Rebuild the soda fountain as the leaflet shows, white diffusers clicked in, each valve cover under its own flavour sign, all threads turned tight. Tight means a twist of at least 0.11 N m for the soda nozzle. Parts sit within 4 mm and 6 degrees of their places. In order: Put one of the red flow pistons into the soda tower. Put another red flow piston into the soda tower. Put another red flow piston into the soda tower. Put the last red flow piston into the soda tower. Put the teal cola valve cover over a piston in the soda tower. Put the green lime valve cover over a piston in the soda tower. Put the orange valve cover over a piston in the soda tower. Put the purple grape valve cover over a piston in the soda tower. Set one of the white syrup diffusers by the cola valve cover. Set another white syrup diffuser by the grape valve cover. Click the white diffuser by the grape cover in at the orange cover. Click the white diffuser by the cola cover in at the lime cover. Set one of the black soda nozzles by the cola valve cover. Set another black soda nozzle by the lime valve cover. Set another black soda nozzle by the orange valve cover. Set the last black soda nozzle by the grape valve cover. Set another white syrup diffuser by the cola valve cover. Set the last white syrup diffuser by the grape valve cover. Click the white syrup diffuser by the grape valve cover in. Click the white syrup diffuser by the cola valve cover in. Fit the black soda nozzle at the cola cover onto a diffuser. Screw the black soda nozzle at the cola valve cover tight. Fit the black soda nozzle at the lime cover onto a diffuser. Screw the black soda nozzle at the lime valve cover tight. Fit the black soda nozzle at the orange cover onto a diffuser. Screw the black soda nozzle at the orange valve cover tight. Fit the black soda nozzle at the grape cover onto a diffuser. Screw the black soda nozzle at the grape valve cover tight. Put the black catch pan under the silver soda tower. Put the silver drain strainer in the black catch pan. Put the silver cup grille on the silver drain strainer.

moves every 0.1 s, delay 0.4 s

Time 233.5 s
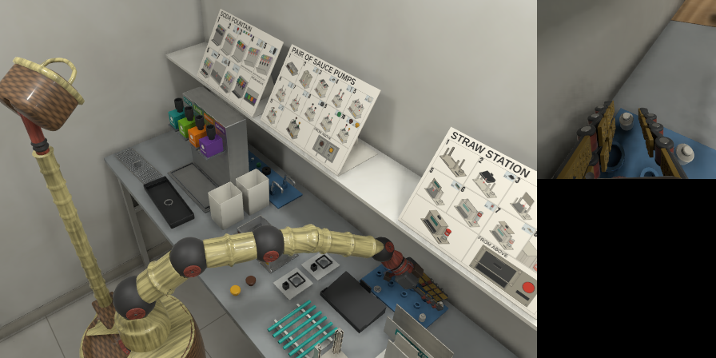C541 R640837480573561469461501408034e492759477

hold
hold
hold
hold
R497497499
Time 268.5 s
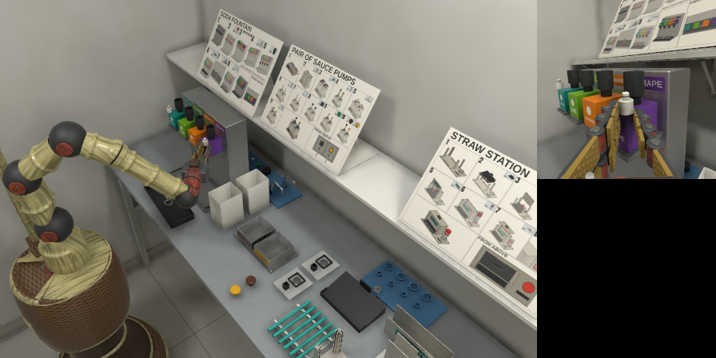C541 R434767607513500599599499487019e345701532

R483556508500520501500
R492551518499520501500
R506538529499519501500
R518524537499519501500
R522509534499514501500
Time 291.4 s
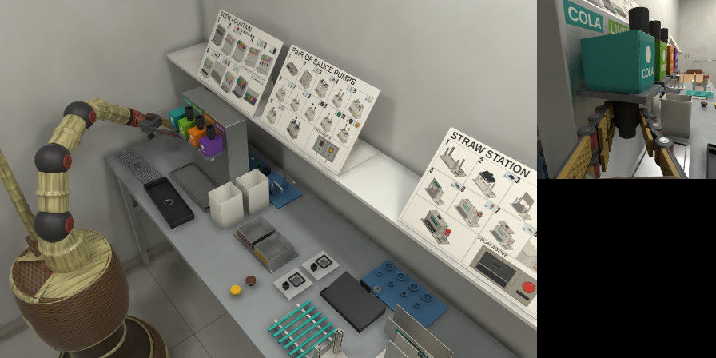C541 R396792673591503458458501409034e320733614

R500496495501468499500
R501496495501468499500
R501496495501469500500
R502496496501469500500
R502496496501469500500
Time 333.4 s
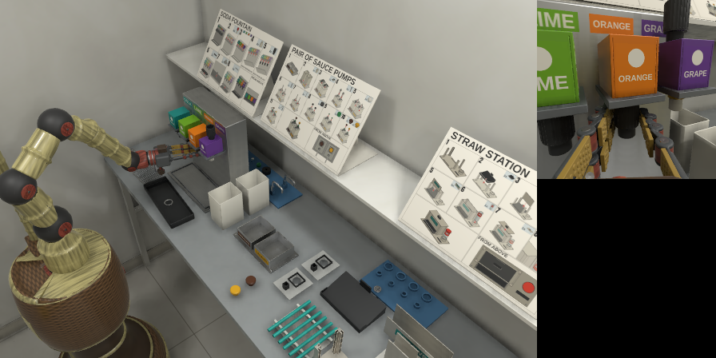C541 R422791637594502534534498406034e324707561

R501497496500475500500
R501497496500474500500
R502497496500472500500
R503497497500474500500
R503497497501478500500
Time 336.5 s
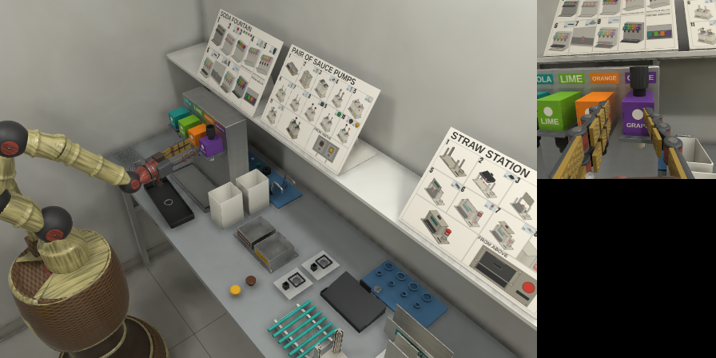C541 R421766611572500569569499428048e303697527

hold
hold
R507498504501501499500
R514498509502501499500
R516498510
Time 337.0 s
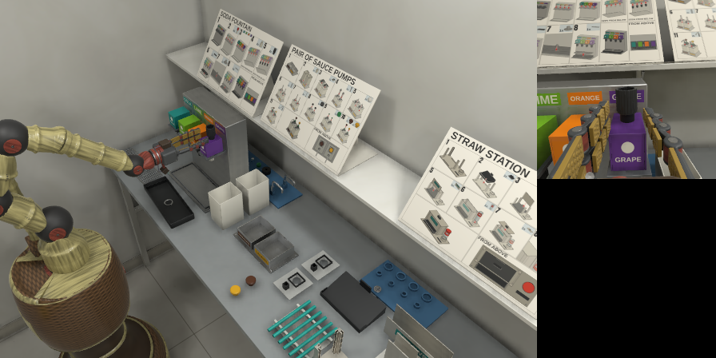C541 R429760615579501561561500421048e304696528

R512498508
R509497505
R507497504500501500481
R505498503
R503499502500500500500
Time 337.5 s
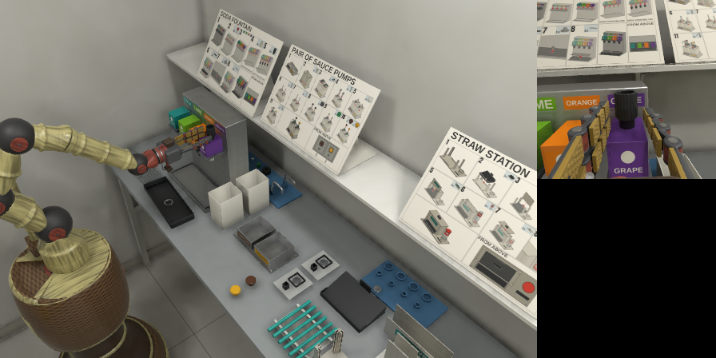C541 R434759618580499560560501420048e309696531

hold
hold
hold
hold
hold
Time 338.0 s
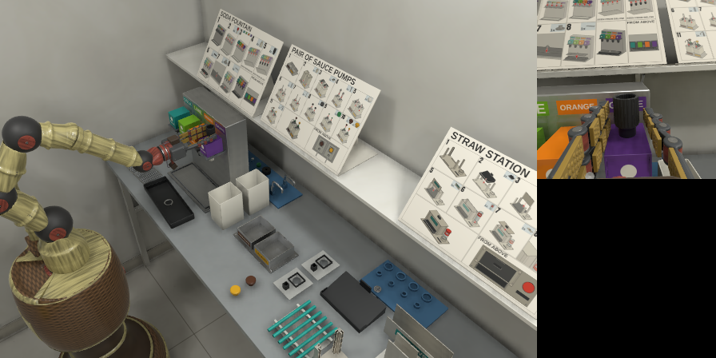C541 R437759621580499560560500420046e313696533

hold
R488492490500503500500
R474487480500507500500
R462492472500510500500
R459507472500512500500
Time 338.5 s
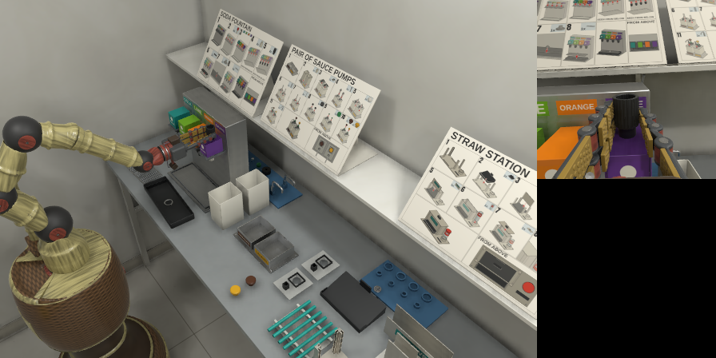C541 R437759621580499560560500420033e313696533

R466530477500514500500
R476551484500515500500
R488565493499515500500
R496570499499515500500
R507568507499515500500
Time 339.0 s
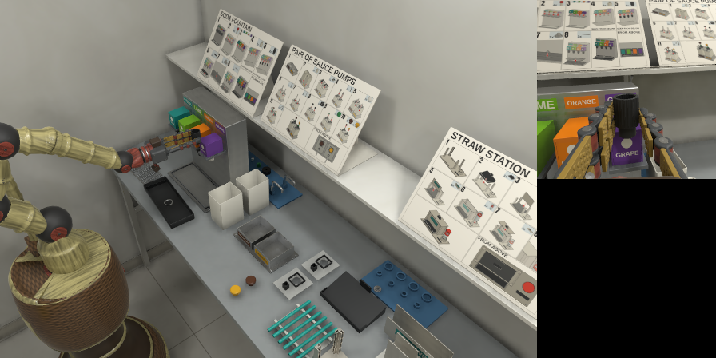C541 R422759610588499548548501412033e300696524

R516563514500515500500
R527548521500515501500
R533532524500514501500
R531510521500511501500
R523496514500508501500
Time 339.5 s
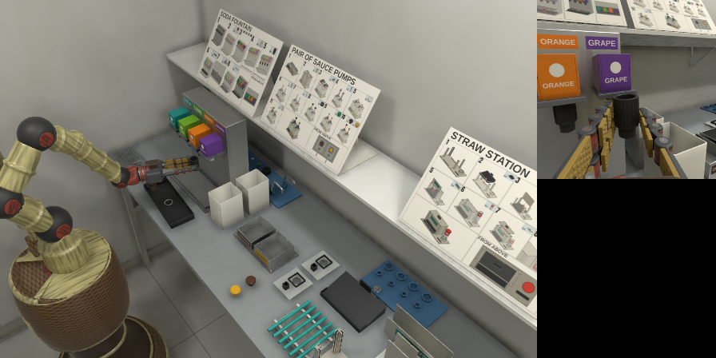C541 R420791610597499523523500403033e317703543

R512490506
R504493501
hold
hold
hold
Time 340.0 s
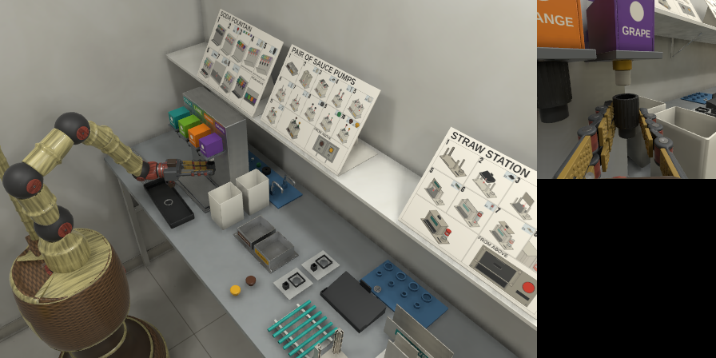C541 R434802621600500502502500400033e332716568

hold
R501498499
hold
hold
hold
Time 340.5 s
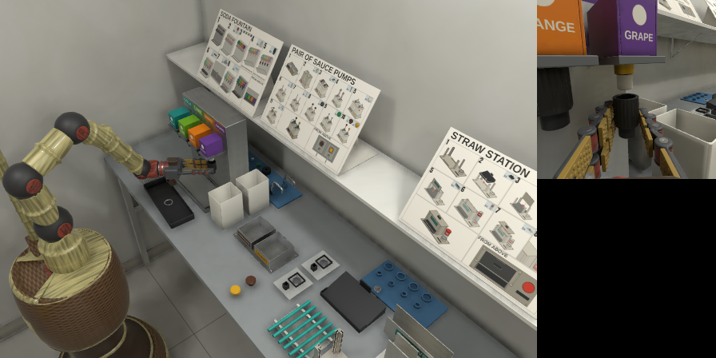C541 R434801621600500502502500400033e332716568

R499492499501500500500
R499485499502500501500
R500481499
R500481498
R500482499
R500484499
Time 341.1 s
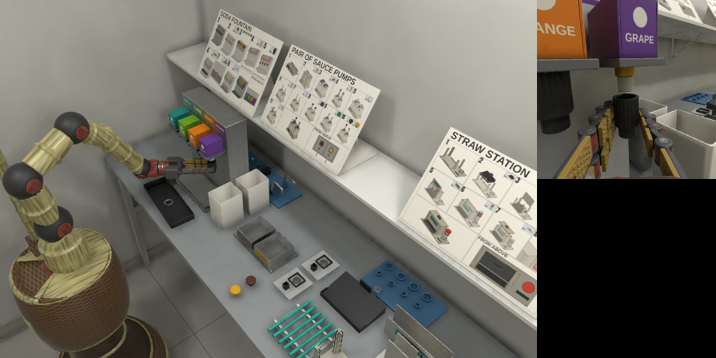C541 R434800621600500503503501400033e332715568

R500489499
R500495498501499500500
R500497498501493500500
R501497497501486500500
R501496496501478500500
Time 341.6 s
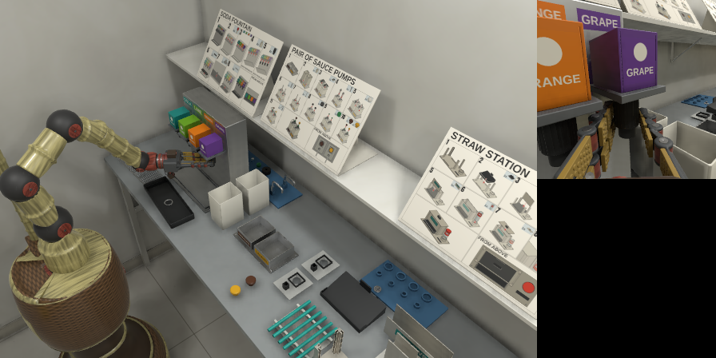C541 R434792621600501503503501400033e329710564

R502496496501474500500
R502496496502473500500
R502496497502474500500
R502496497502475500500
R502496498502475500500
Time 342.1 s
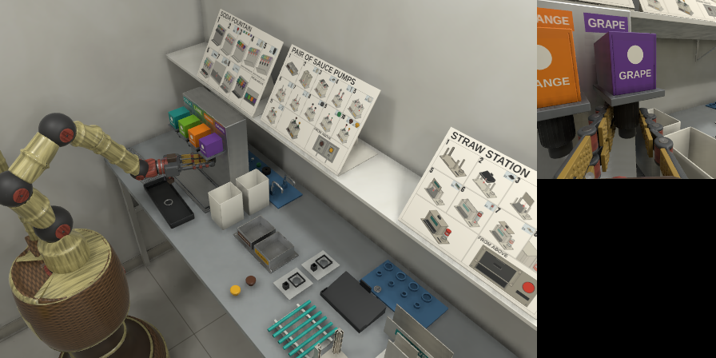C541 R434792620596502527527501404033e327708555

R502496498502476500500
R502496499502475500500
R503496499502472500500
R503496499502471500500
R502496499502475501500
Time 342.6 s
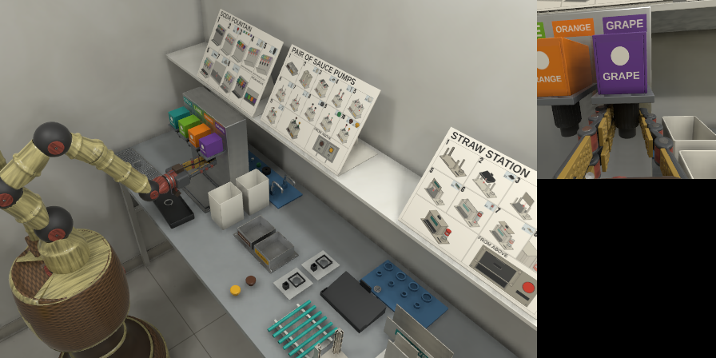C541 R435791619572501569569501428033e328707542

R501496500501482501500
R500497500501490501500
hold
hold
hold
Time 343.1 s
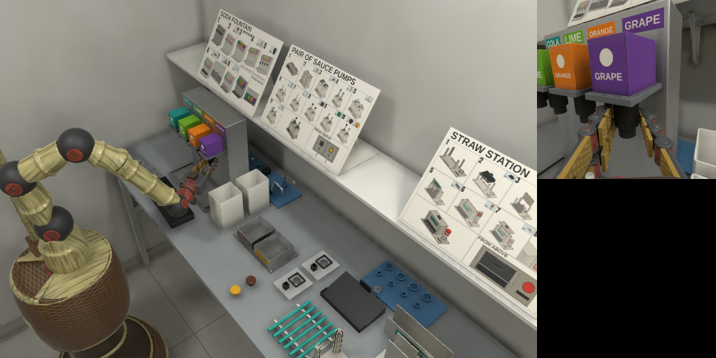C541 R437791618532501595595500468033e346711538

R500498499501500501510
R500498498501501501500
R499498499501507501500
R499498499501515501500
R497499501501523501500
R495499502500529500500
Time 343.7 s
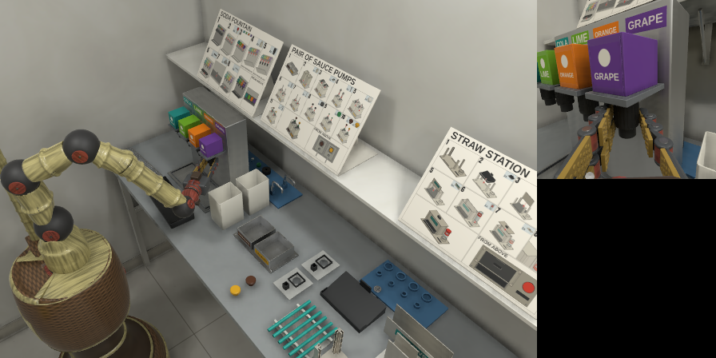C541 R437791618526501596596500474033e350712538

R495500502499531500500
R496499501499529500500
R497500501500528501500
R498500501500527501500
R497500502500527501500
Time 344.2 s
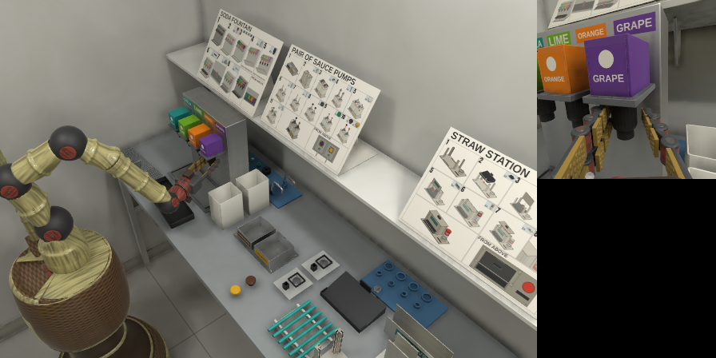C541 R437791618553500585585502447043e338709539

R498499502500528500500
R498499502499529500500
R498499502499529500500
R498499502500525500500
R498500501500521500486
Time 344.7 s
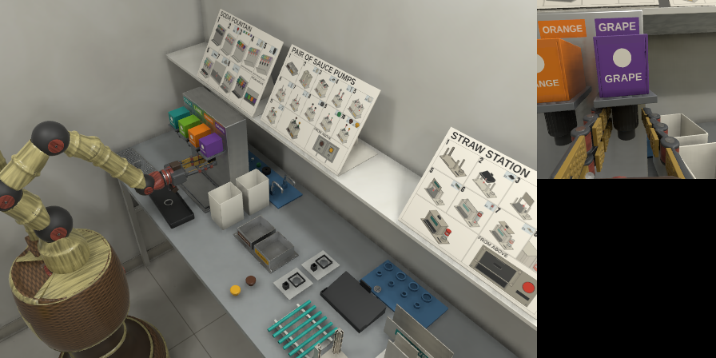C541 R435791619587501550550502413043e326708545

R499499499500513500500
R499498499
hold
hold
hold
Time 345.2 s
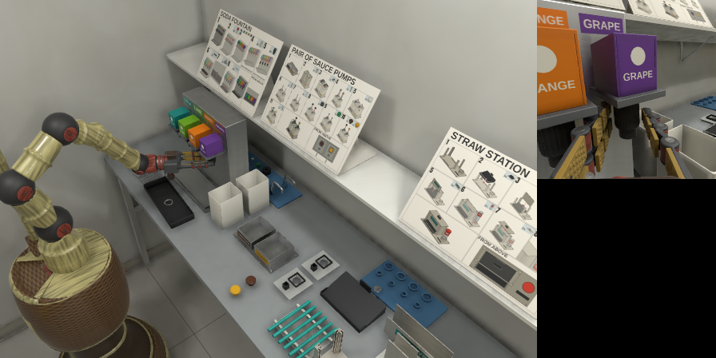C541 R435791621600501507507502400043e328710560

hold
hold
R500498499500499500500
R500498498500493500500
R501498497500486500500
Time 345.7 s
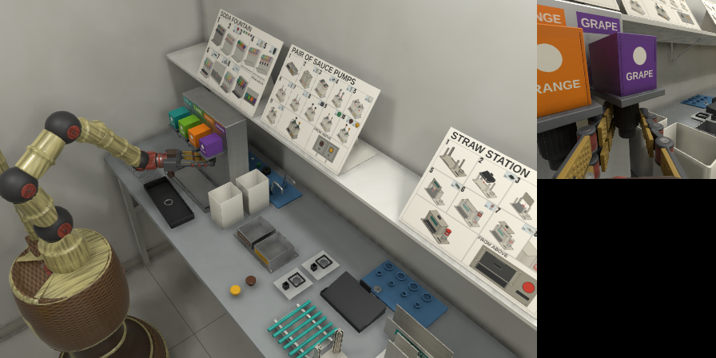C541 R434791621600501502502502400034e328711562

R502497496501478500500
R502497496501474500500
R502497496501473500500
R502497496502474500500
R502498497502475500500
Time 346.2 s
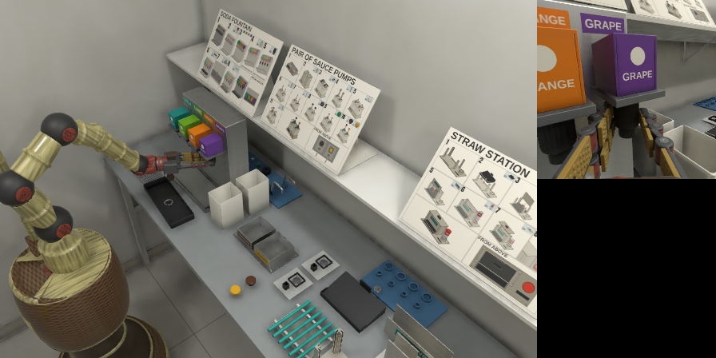C541 R434791620599501516516501401034e327710558

R503498497502476500500
R503498497501476500500
R503497497501475501500
R503497498501472501500
R503497498502471501500
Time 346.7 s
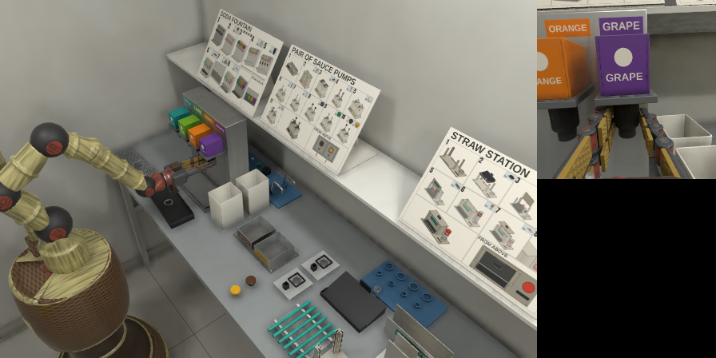C541 R435791619579501562562501421034e326708542

R503498498502475501500
R502498498501481501500
R501498498501490501500
R500498499501497501510
R500498499501500501509
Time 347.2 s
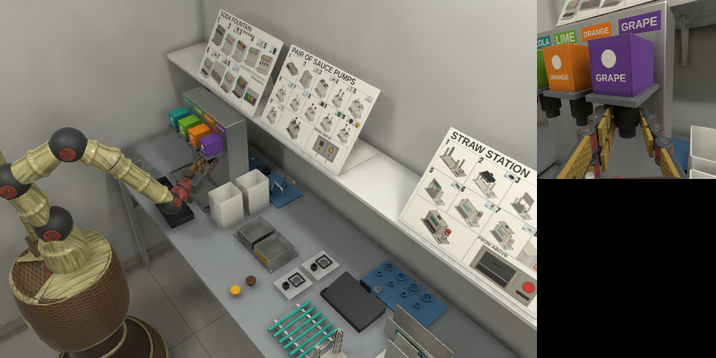C541 R436791618539501592592500461034e341710538

hold
hold
hold
hold
R499499499500501500500
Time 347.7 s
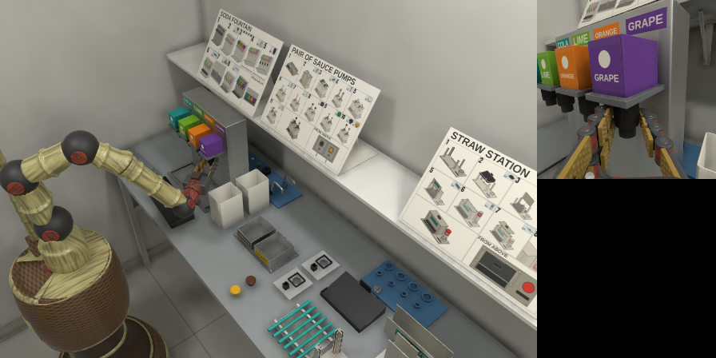C541 R437791618526501597597500474034e350713537

R498498500500507500500
R497498501500514500500
R495498502500523500500
R495498502500529500500
R495499502500531500500
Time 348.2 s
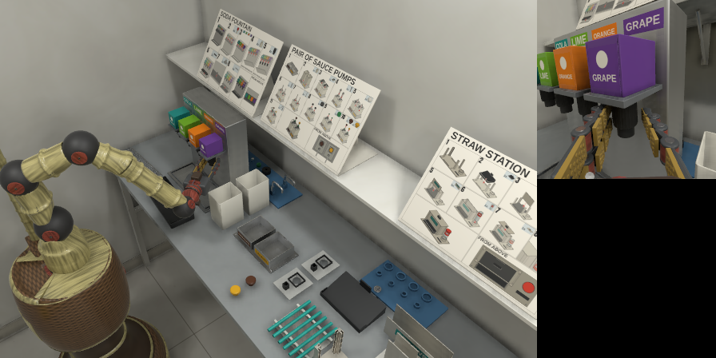C541 R437791617527501596596501473043e350713537

R496499501500529500500
R498500501500527500500
R498499501500527501500
R498499502499527501500
R498498502499528500500
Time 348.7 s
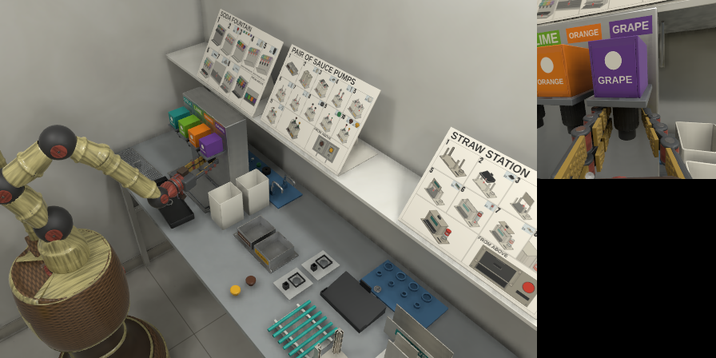C541 R436790618565500576576502435043e333709540

R498498502500529500500
R499499502500529500500
R498499502500526500500
R498499501500521500486
R499498500500513500500
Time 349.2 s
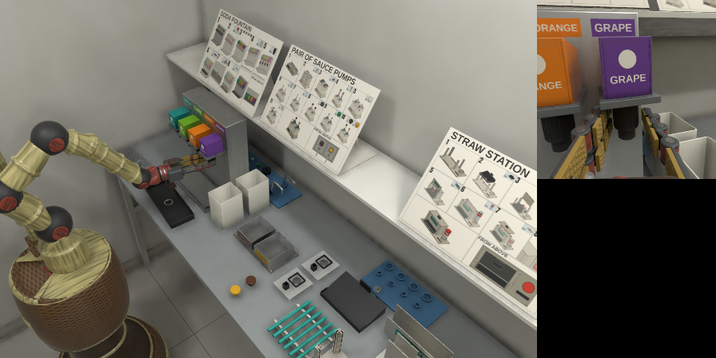C541 R435790620593501537537502407043e324709546

R500498498500506500500
R500497498
hold
hold
hold
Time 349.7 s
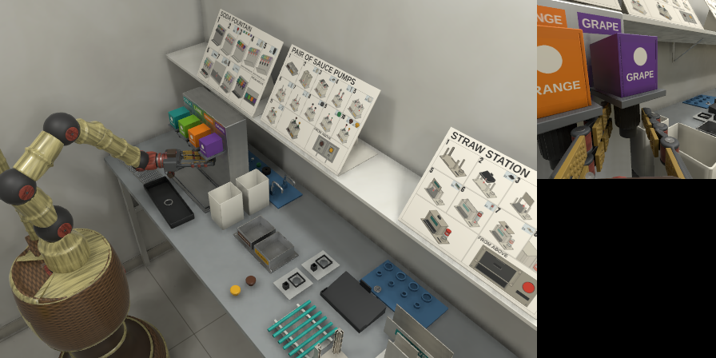C541 R434791621600502503503502400043e327711560

hold
hold
R500498498500494500500
R500498497500487500500
R501498496501479500500
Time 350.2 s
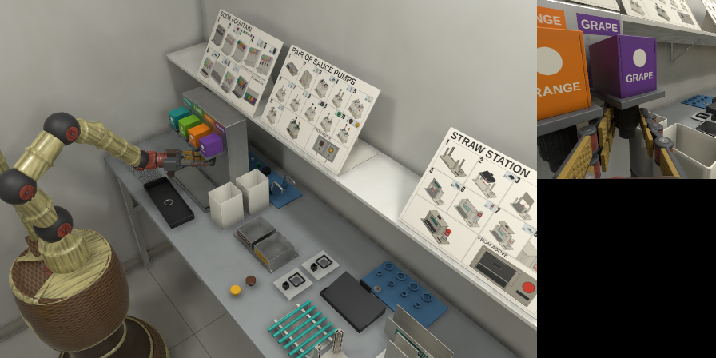C541 R434791621600501502502502400033e327711561

R502498496501475500500
R502498496501473500500
R502498496501474500500
R502498496502475500500
R502498497502475500500
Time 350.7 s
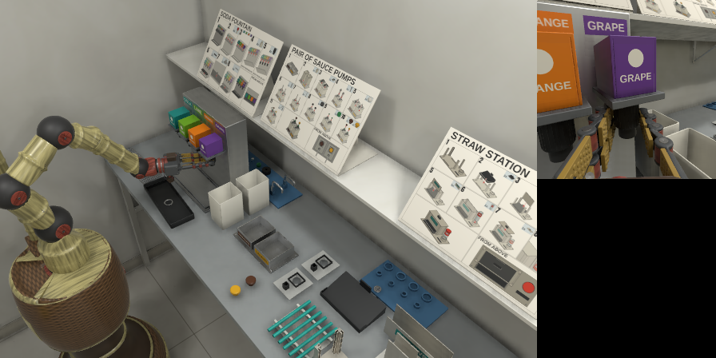C541 R434791620597501524524501403033e326710554

R502498497501475501500
R502498497501474501500
R502497496501472501500
R501497495502470500500
R501498495502473500500
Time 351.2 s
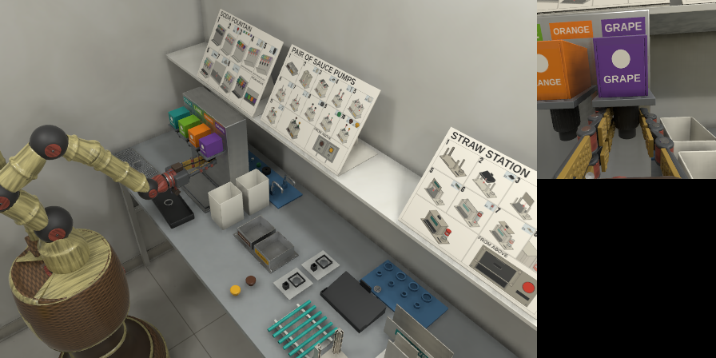C541 R436791619575501567567501425034e325710541

R501498495502479501500
R500498496502487501500
R500498496501494501500
hold
hold
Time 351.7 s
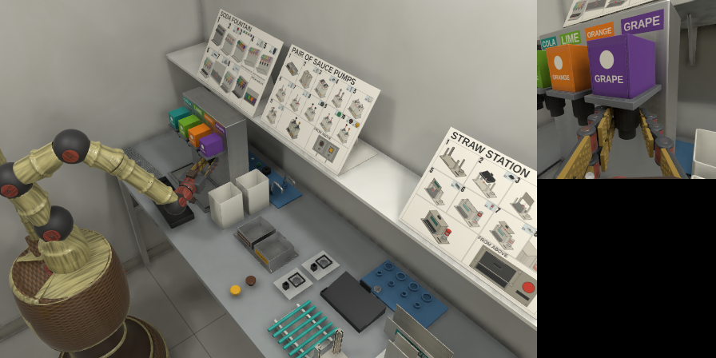C541 R437791618534502594594500466034e343712538

R500498497501500501510
hold
hold
hold
hold
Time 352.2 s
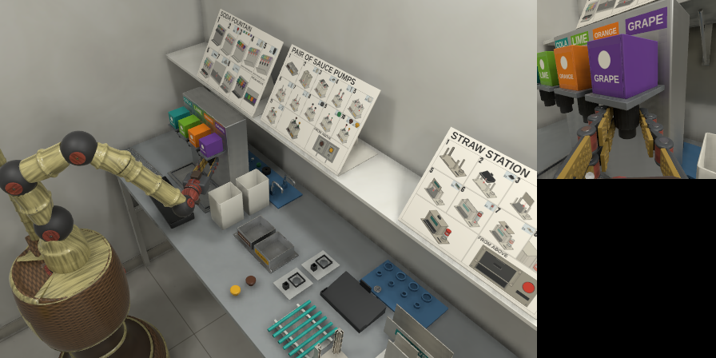C541 R437791618527502596596500473034e348714537

R499499500
hold
R495499489500501500500
R491499475499503500500
R486501474497511501500
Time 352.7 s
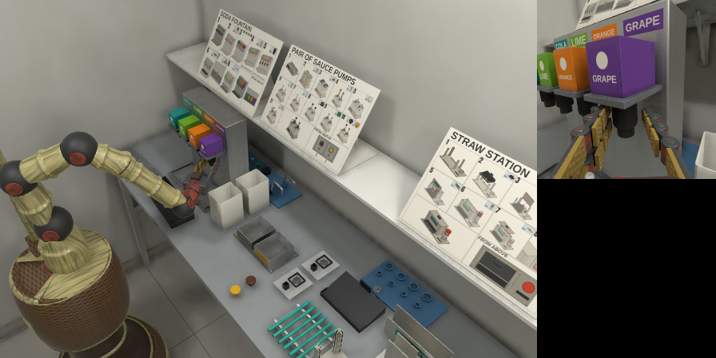C541 R437791617527501596596501473044e349714537

R484504484495521502497
R481508494493527502500
R480510498492529503496
R480512498492527505500
R481511498493524506500
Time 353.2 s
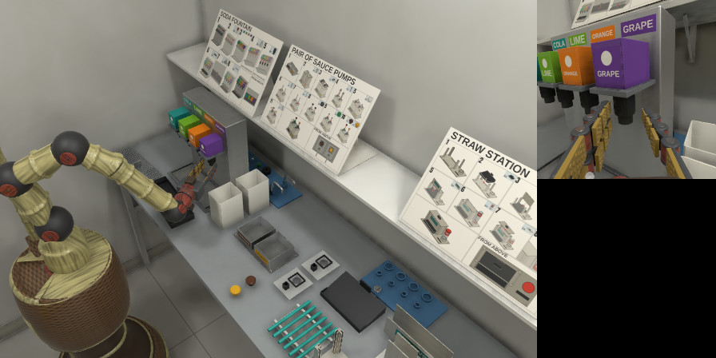C541 R434792609537504593593502463044e343711535

R482512497492521508500
R480514498488515514500
R476515499484508520497
R475513499482502524500
R476512499482499525500
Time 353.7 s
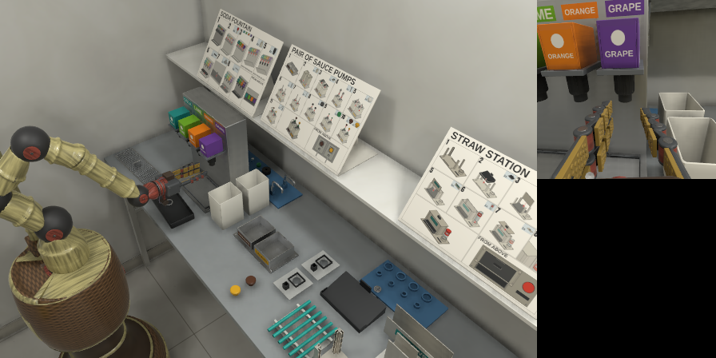C541 R424797608573517566567500425040e316706533

R477511499482497525500
R478512499482497525497
R478512499482497524500
R478512499481495523500
R476512498481490521500
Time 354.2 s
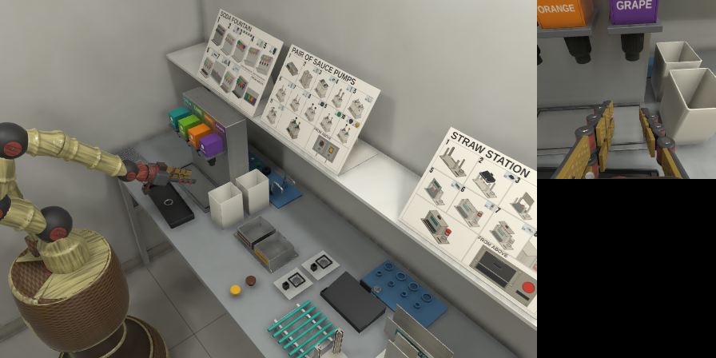C541 R413805608565560547559500419037e304698527

R474512498482483519496
R473513498485472514500
R473514498489464509500
R474514497491459505500
R474513497491457504500
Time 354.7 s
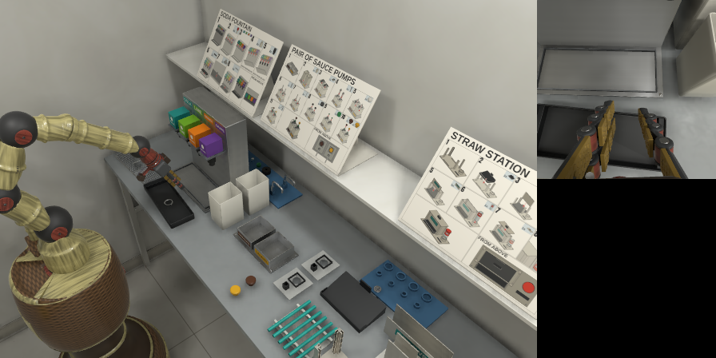C541 R400812608530591527568499427033e311692533

R474513498490457502500
R474514498490457500500
R475515497490457498500
R477515497491459497500
R483517498493468497500
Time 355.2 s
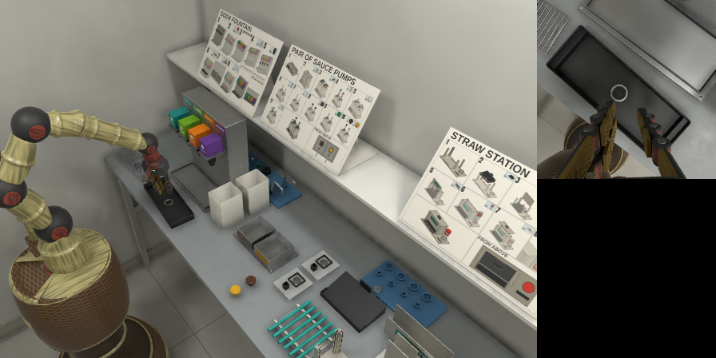C541 R386819608503598517599500485030e318692539

R489517498496478498500
R495511498498489499500
hold
hold
hold
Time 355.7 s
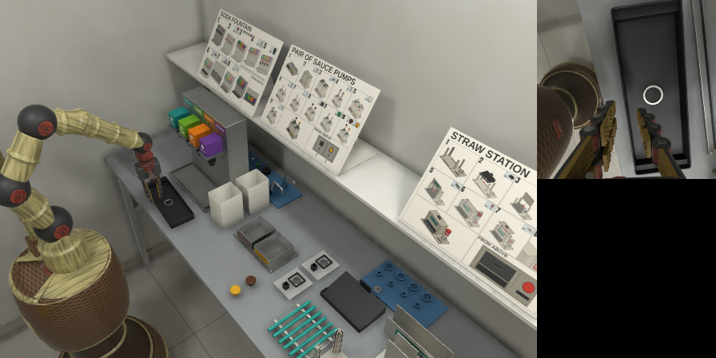C541 R375828607501600502587498549030e320694544

hold
R500506503
R500513506501501499500
R499518505
R499518501
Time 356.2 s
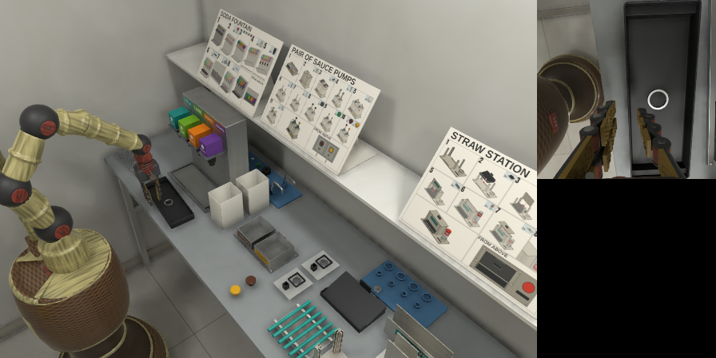C541 R374830607501600501584498555030e321694546

R499515498
R500510498501500500470
R500506498
R500503499
R500501499
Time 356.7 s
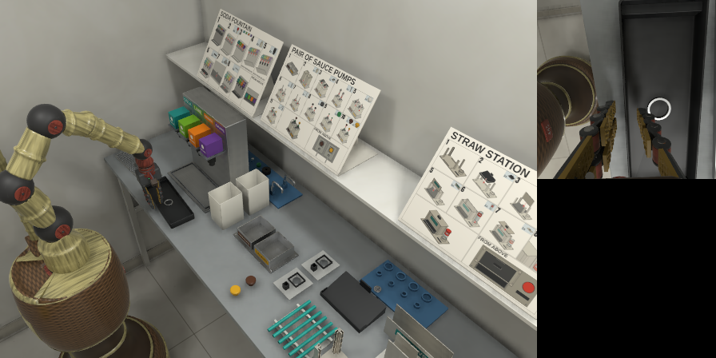C541 R374838609502600501584498554030e324697550

hold
hold
hold
hold
hold
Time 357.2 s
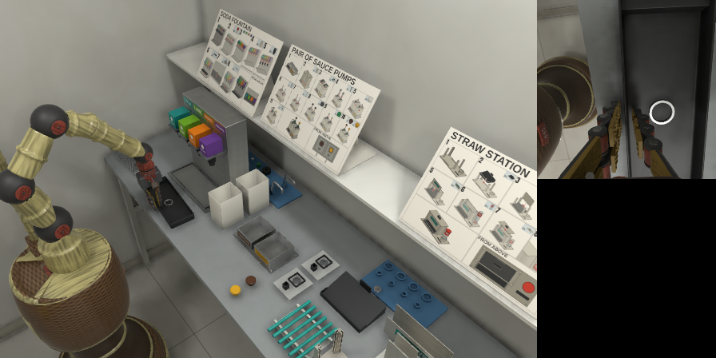C541 R374841609502600502584497554011e325698552

R503486502
R508476506501499499500
R521473518502498497500
R533480529503497497500
R544489539503496497500
